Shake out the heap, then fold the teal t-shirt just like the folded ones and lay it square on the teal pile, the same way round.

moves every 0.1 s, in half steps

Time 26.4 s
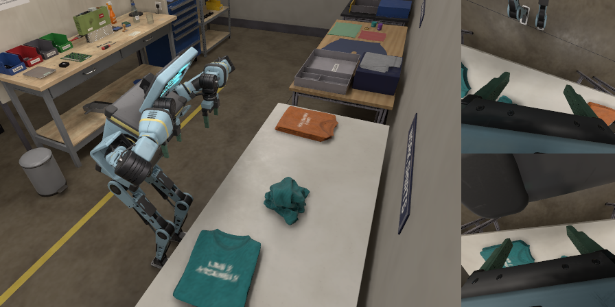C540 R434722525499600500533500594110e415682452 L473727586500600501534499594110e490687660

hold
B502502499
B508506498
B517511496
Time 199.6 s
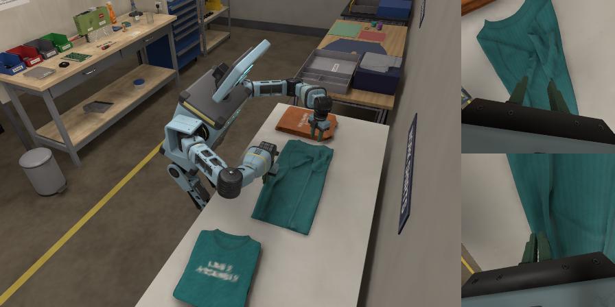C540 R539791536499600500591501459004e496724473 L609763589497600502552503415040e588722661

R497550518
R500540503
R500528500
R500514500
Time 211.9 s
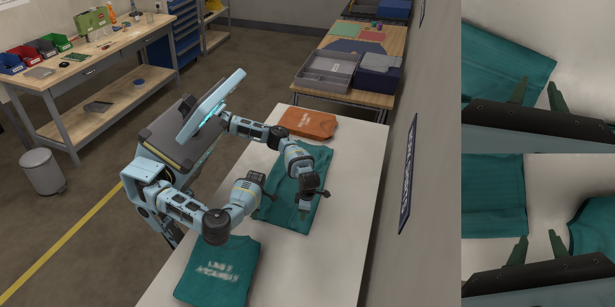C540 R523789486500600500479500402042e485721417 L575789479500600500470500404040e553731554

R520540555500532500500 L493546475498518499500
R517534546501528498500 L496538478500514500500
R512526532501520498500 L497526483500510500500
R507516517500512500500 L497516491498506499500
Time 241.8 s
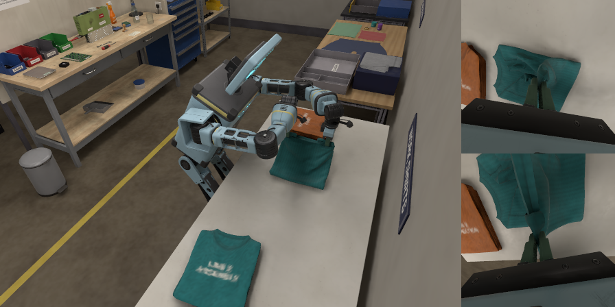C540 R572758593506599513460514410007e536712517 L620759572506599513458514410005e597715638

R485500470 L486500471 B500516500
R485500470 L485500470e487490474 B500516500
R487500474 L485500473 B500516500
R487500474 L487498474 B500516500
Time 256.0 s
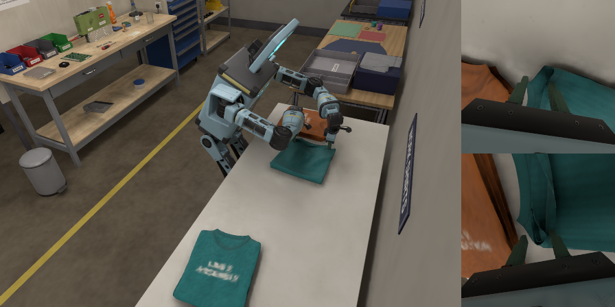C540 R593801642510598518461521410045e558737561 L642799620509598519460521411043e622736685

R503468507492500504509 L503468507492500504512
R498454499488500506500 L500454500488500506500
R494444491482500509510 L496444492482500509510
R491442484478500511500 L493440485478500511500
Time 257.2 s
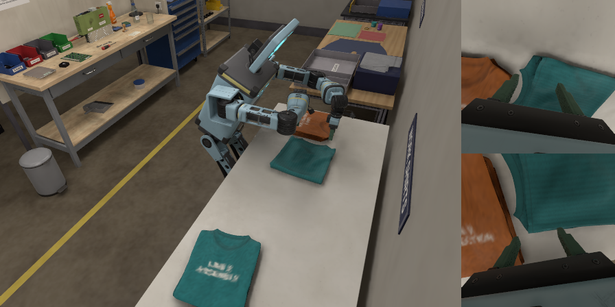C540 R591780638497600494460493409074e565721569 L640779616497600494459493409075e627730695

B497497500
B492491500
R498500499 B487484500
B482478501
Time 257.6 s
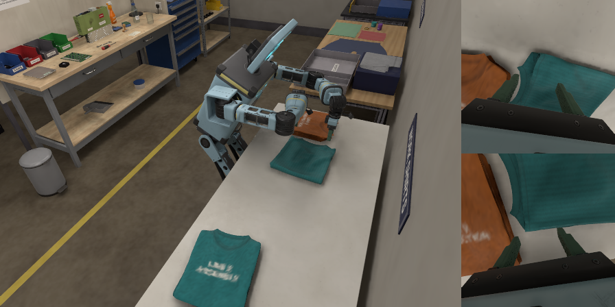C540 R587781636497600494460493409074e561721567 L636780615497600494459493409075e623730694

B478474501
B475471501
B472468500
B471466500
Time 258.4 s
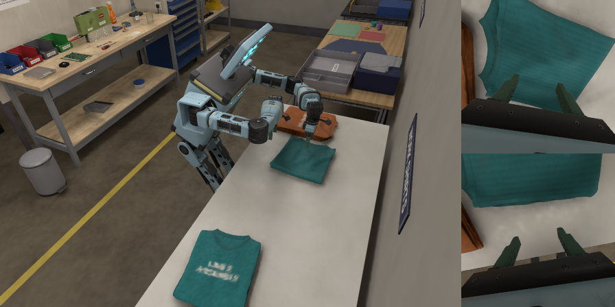C540 R554780622497600494461493408074e528721553 L602779601497600494459494409075e590730680

B480477501
B485482500
B489487500
hold
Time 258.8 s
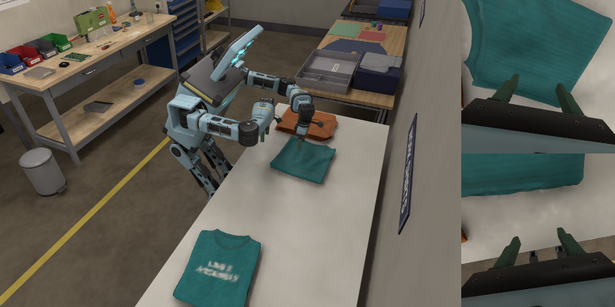C540 R543780618497600494461493408074e518721549 L592779596497600494459494409075e579730676

hold
hold
hold
hold
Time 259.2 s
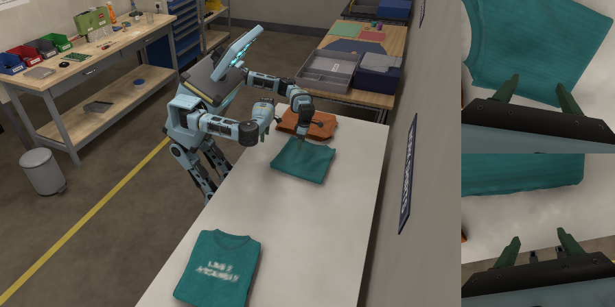C540 R544781618497600494461493408074e518721549 L592780597497600494459493409075e579730676

hold
hold
hold
hold
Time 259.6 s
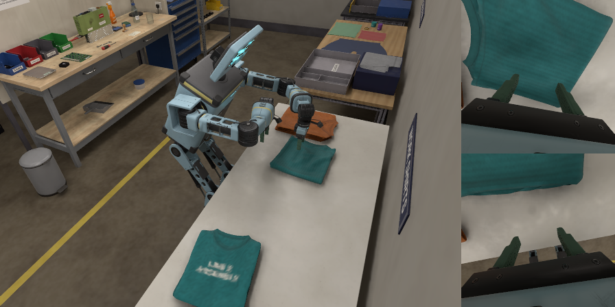C540 R543780618497600494461493408074e517721549 L592779597497600494459493409075e579730676

hold
hold
R503500500500500500497 L502500501500500500497
R512500501 L510500500500500497500
R526500501500502497491 L520500499499502494490
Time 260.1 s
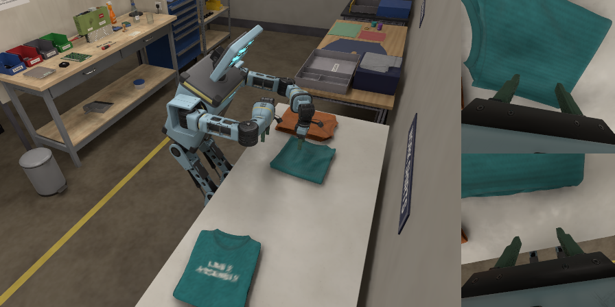C540 R545780618498600494461493408065e518721549 L593779597498600494459494409065e579730676

R551502504500504493500 L537502499497502491500
R573504504500504490487 L555506502496504485488
R586506506498506489500 L567510502495504479500
R589508508498508486488 L571512503494504477487
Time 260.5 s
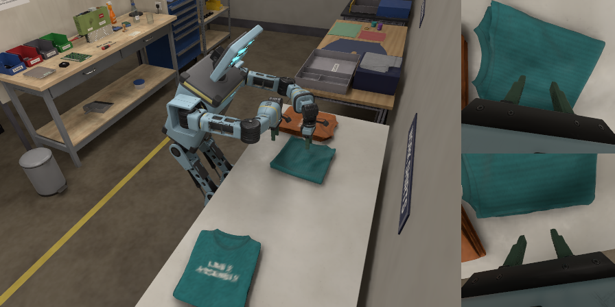C540 R562781619505600493456496410043e520721555 L606781597511599491456496410043e579729676

R584512509500508486500 L569516506494504477500
R578518510500506486493 L566520507493504478493
R572524511497506483500 L560526508492504477500
R564530513494504484500 L556532510490504476500
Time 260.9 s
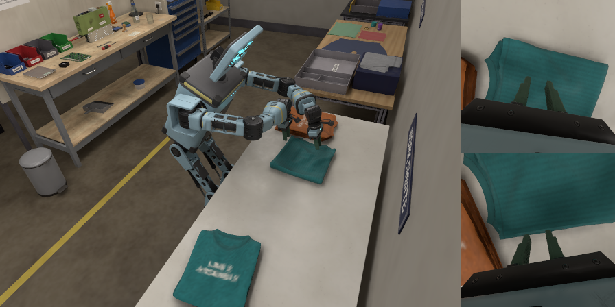C540 R578786621515598491452499412030e524723564 L620786598527595485452500412029e580731679

R550542513493502485500 L548544512490502479500
R539552510495500487500 L539550510491500482500e502522521
R527544507495500489500 L526542508494500488500
R514528505497500493500 L514526505496500492500
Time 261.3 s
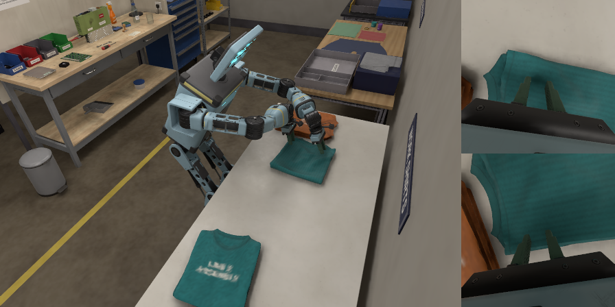C540 R586795623523596487451500413030e525728571 L627795600537591479451500413029e580736684

R505512503 L508512503
hold
L500500500
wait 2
R500504500 L500502500
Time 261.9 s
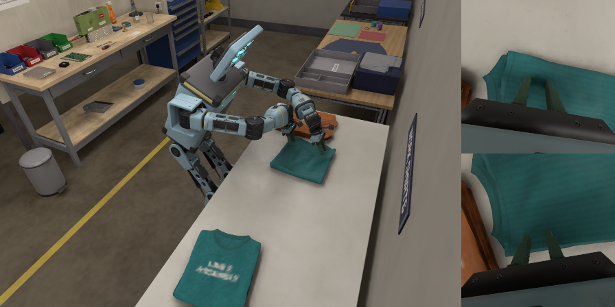C540 R586796624524596487452500413030e525729572 L628796601538590479451500413029e580737685

R500508500 L500506500
R500514500498500499500 L498510499
R500518500 L498512499
R500518500 L500512500
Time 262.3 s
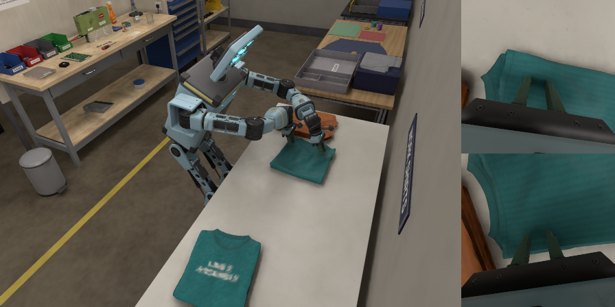C540 R586799624524596486452500413030e525730572 L627798601538590479451500413029e580738684

R500516500 L500512500
R500514500 L500510500
R500510500 L500508500
R500506500
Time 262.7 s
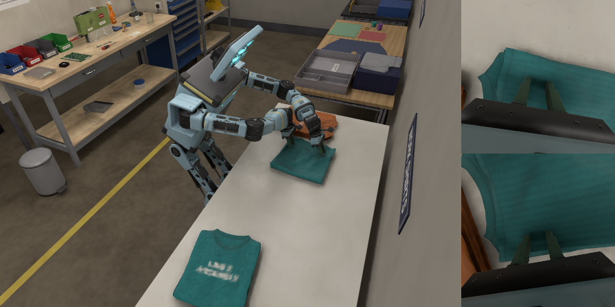C540 R586802624524596486452500413030e525732573 L628800601538590479451500413029e580739684

R500502500
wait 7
L502502501
R500502500
L500502500
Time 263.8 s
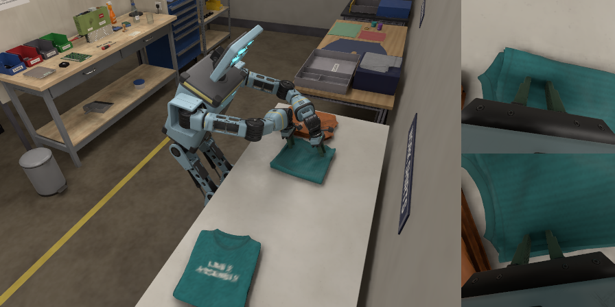C540 R586802624524596486452500413030e525732573 L628801601538590479451500413029e580739684

hold
R500502500 L500502500
hold
L500502500
R500500497 L498502499500498500500
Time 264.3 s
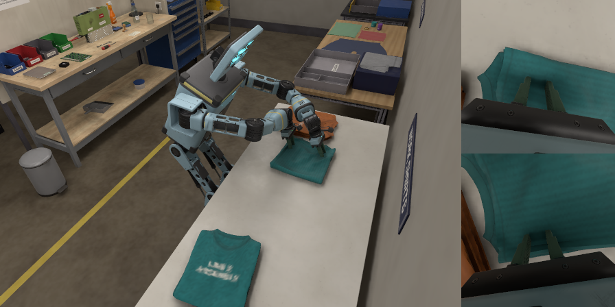C540 R586803624524596486452500413030e525732573 L628801601538590479451500413029e580739684

R495500494500498500500 L495502497
R488502486502494501500 L490502493500496503500
R479502478500492503500 L485502490500490503500
R471500472500488503500 L479502488502488504500
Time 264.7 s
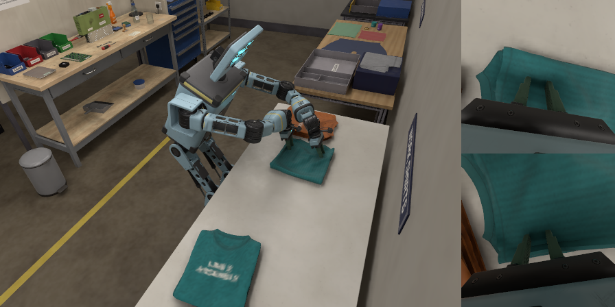C540 R583803621524596488455500411030e524732568 L626801600538590481455500410029e579740682

R466500469502486504500 L475502487502486504500
R461502468502484504500 L473502493501484506500
R462502471502482504500 L472502502503482507500
R461502473501480506500 L472502509503480507500
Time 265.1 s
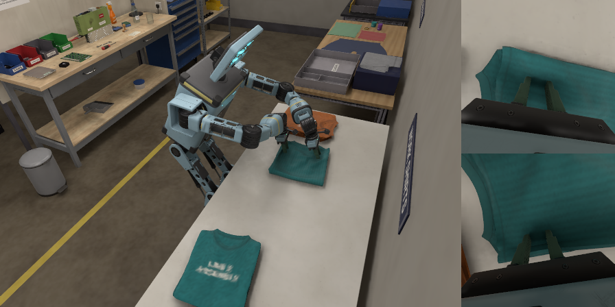C540 R576803615523597491464500407030e520731556 L621801598537592485465499407029e578740680

R459502474501480506500 L470502511501480506500
R458502476501478506500 L469502513501478506500
R458502476499478504500 L468502514503478507500
R459502479499478504500 L465502515503478507500
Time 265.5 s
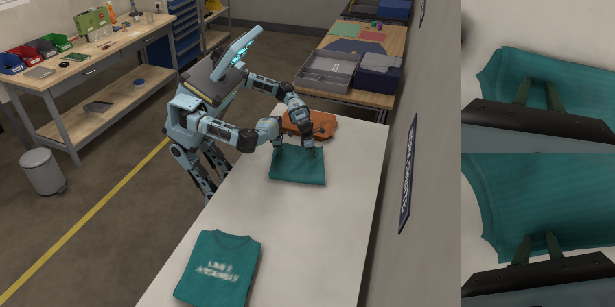C540 R567803609521598496480500402030e516730547 L614802601535593492480499402029e578741680

R458502480501478506500 L461502517503478507500
R458502483501480506500 L461502517501480506500
R463502486501482506500 L464504514501482506500
R471502489499486504500 L470504511501486506500
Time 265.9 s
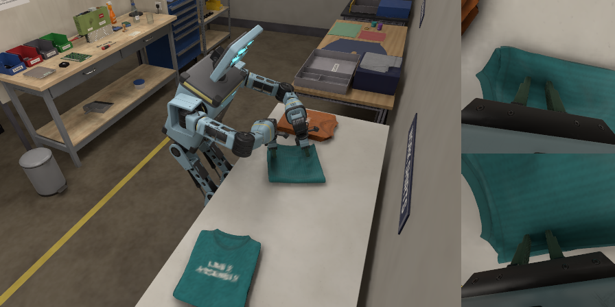C540 R557803605517598500497500400030e511729540 L605802604531595498498499400029e579742682

R480502493500490503500 L480502508502490504500
R490502498500494503500 L491502506
hold
hold
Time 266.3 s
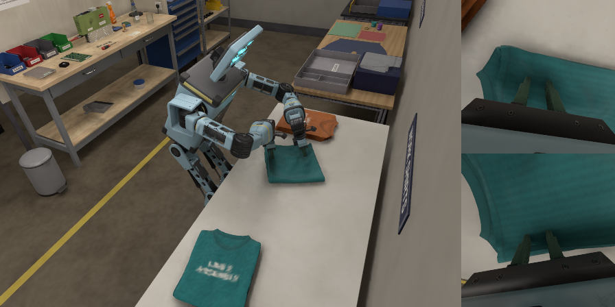C540 R554803604516599501503500400030e510729538 L602802606530595501502500400029e578743682

L500500500
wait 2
R498500499 L499502502500498500500
R495502497500498500500 L496502502499496502500
R489502495499494502500 L488502506498494503500
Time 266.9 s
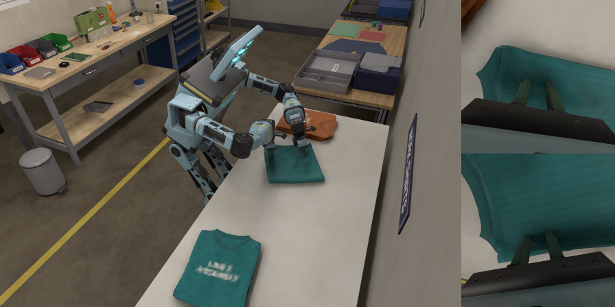C540 R554803604516599501503500400030e510729538 L601802606529596501504499400029e578743682

R484502491499490502500 L482502512499490504500
R481502489499486502500 L475502514499486504500
R475502487499482504500 L473502515498484506500
R472502488498482506500 L469504517500482507500
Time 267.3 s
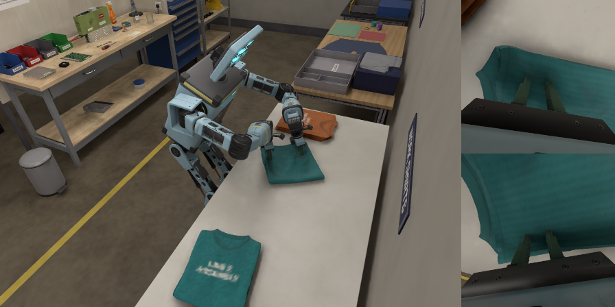C540 R550804602514599501512500401030e507729535 L597802608527596502512498401029e579744685

R473502486498482503500 L467504519500482507500
R475502487498482503500 L467502519498482506500
R475502487499482504500 L466502518498482506500
R475502487499482504500 L466504518500482507500
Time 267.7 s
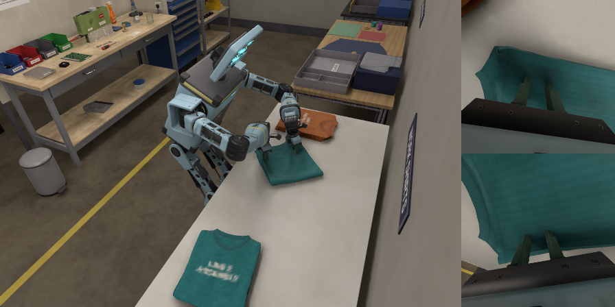C540 R544804599510599502527499404030e504728531 L589803613521598504527498404029e578747688

R474502489499482504500 L466504518500482507500
R475502490497482505500 L466502518500482507500
R475502490497482505500 L464502516500482507500
R475502490499482504500 L463504518498482506500
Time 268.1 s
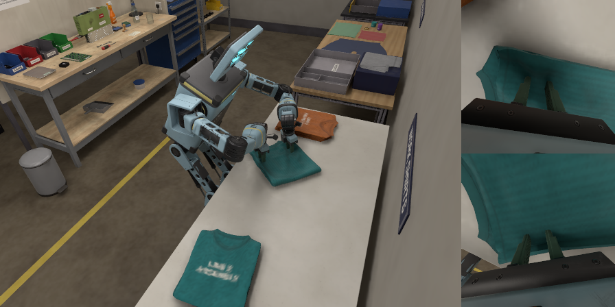C540 R539804597507600502539499408030e502727529 L582803616516599505539498408029e578749691

R477502491499482504500 L463504518497482508500
R476502493498482503500 L463502518499482509500
R477502494498482503500 L463502518500482507500
R477502494499482504500 L463504515498482506500
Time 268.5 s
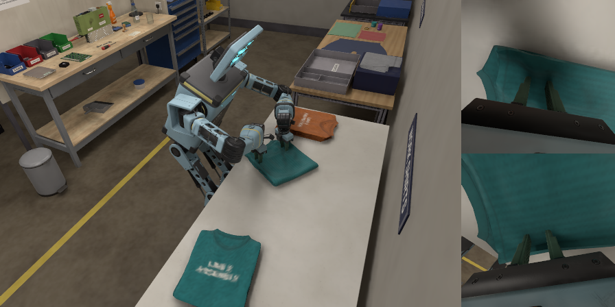C540 R533804595504600502553499415030e500726527 L573803620510599505553499415029e577752694

R477502494498484503500 L463504515498482506500
R477502494499484502500 L461502517498482503500
R479500492499482502500 L459504517498484503500
R479502492498482503500 L459504517498484503500
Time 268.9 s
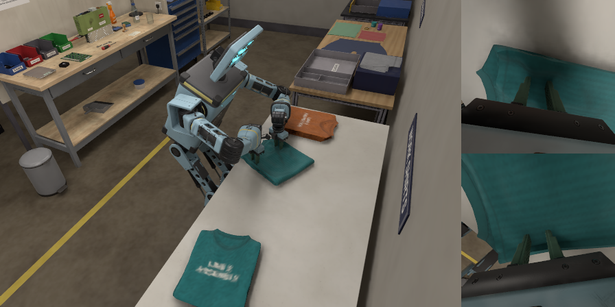C540 R529804594503600502562500421030e498725525 L566803623507600504563499422029e576756697

R480502493498484503500 L460502516498484503500
R480502493499484502500 L460504516499484504500
R479502495499484502500 L459504517498482506500
R478502497497482500500 L457504516497482505500
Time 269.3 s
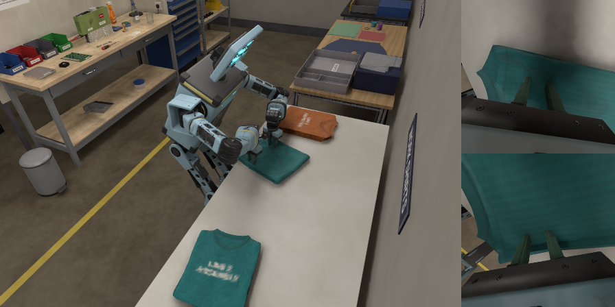C540 R524804592501600501573500431030e496725524 L556803627504600503573499432029e574759700

R480502498497482500500 L457504516498484503500
R480502498498484503500 L457504516498484503500
R480502498498484503500 L459504517498482503500
R479502502499484502500 L459504517497484505500
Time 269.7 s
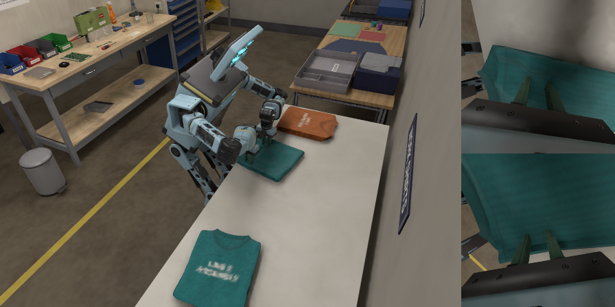C540 R519804592500600499580500440030e495724523 L548803630502600501580499441029e572763702

R478502504499486502500 L457502516497486505500
R477502506496488502500 L457504516498488503500
R475502507496488502500 L460504516498488503500
R477500508496490502500 L463504515497490505500
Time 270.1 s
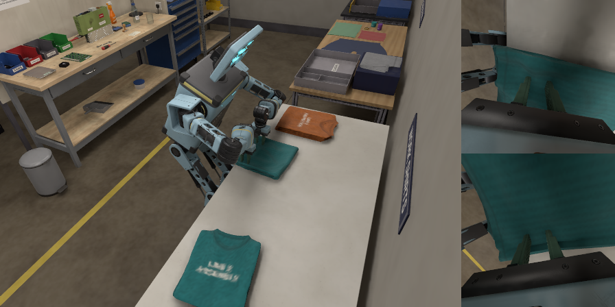C540 R514804593499600497587500450030e496724524 L537803634500600498587499451029e570766703

R478502507497492500500 L466502513497492505500
R484502506499492502500 L472502509498494503500
R488502504 L481504506499496502500
R493500503499498502500 L489504505499498502500
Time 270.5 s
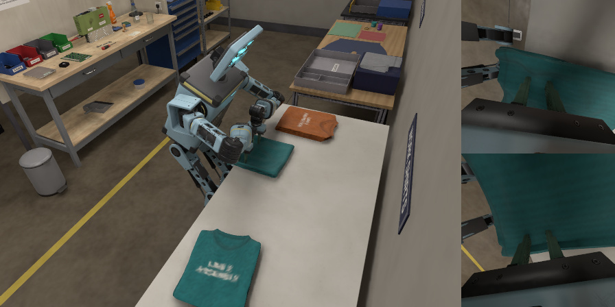C540 R510803594498600496589500455030e497725524 L532803637498600495589500455029e568769705

hold
R500502500
L498504499
hold
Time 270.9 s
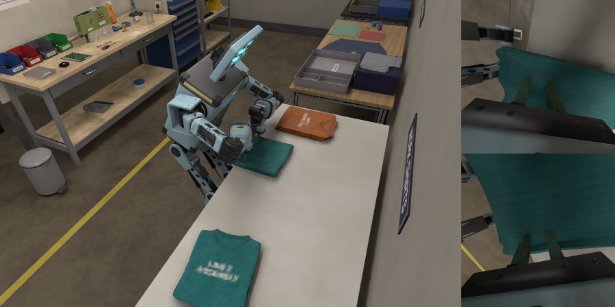C540 R510803594498600495589500455030e497725525 L531803637498600495590500456029e568769705

hold
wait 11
R500492500501500498500 L500494500502500501503e506490495
R500480500501500498507 L500484500503500500508e514480488
R501464498504500498500 L500468500504500498500e523464477
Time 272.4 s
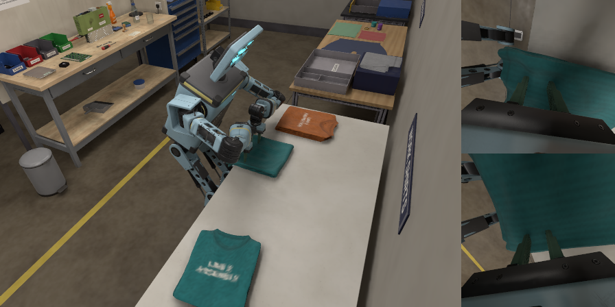C540 R510801594498600496589500455031e497723524 L531801637498600496590500456037e570767704

R502450494507500497516 L503452502507500497510e531448470
R499442487507500497500 L508444503507502497500e535434474
R497442481504500498511 L508446506504502498510e537422485
R495446469 L515448513e535416505
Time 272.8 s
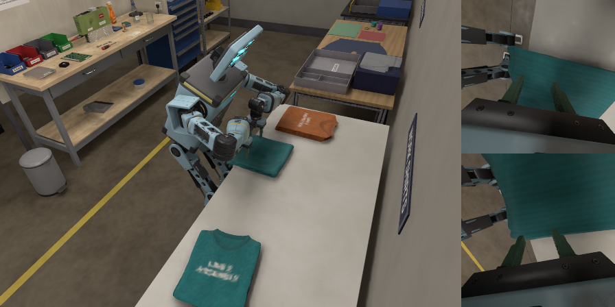C540 R510789592500600500589500455058e490715519 L533790638500600500589500455057e577753698

R493450458500500500509 L522450520502500501509e530414523
R489456449 L526456526e523422538
R491466447 L528464527500500500503e514438544
R493476458 L522474520e508458535
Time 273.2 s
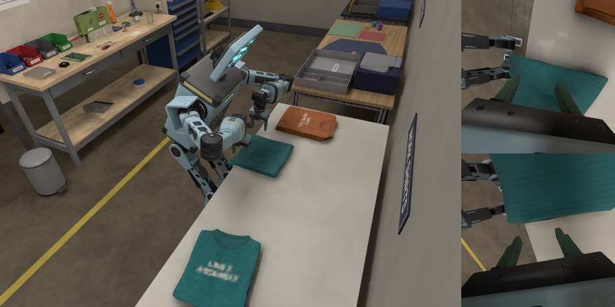C540 R508780583500600501589500455067e476709512 L537781642500600501589500455069e582736706

R497486473 L515486513e502482521
R499496487 L508494506
R501500496499500502503
hold
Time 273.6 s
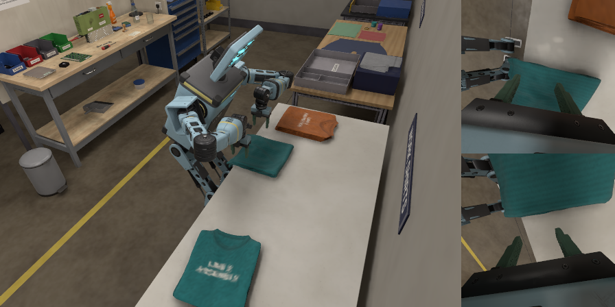C540 R507778578500600500589500455070e471709511 L540778645500600500589500455069e582734709

hold
hold
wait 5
B494500500
B482499500
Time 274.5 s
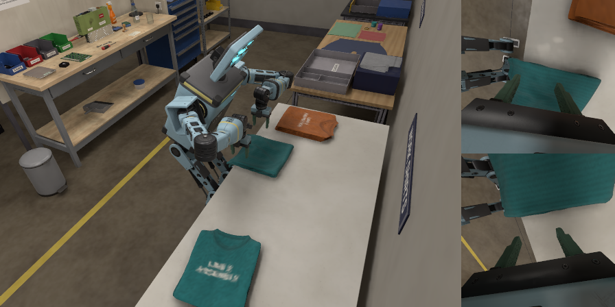C540 R507778578499600500589501455070e470709511 L540778645500600501589500455069e582734709

B468498500
B456496500
R493498503 B447495500
B442495500
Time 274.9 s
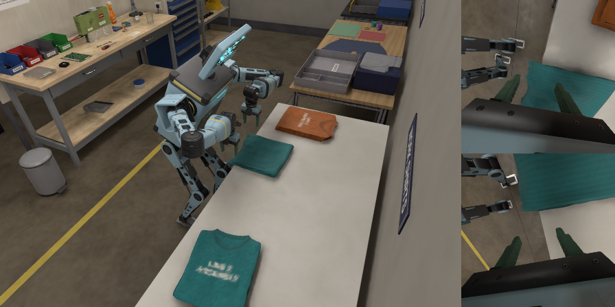C540 R490778585500600500589500455070e454709518 L523778652500600501589500455069e565734715

B439495500
B439495500
B442496500
B449496500
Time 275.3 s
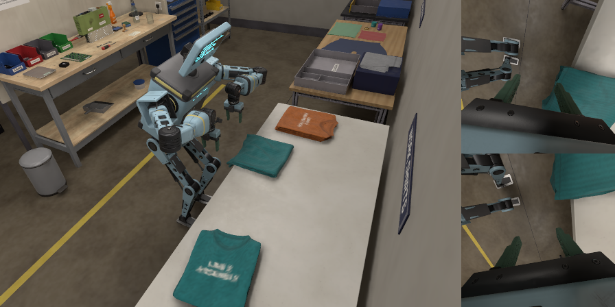C540 R465778595500600500589500455070e429709528 L498778662500600501589500455069e540734726

B458496500
B468497500
B480499500
hold
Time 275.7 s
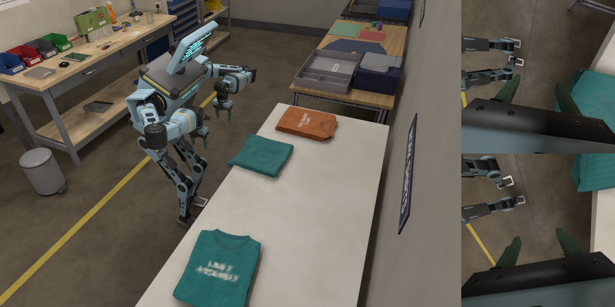C540 R451778600500600500589500455070e415709533 L484778667501600500589500455069e526734731

hold
hold
hold
hold
